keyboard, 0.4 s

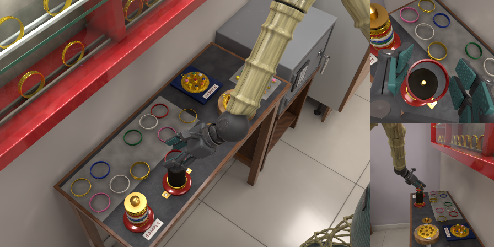R -33 1031 650, -69 72 7, 9 -1 100, 66. Base. Camera 1193, 0 80 60, 100 0 0

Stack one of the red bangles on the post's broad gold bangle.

> d3 f3 s4 x3
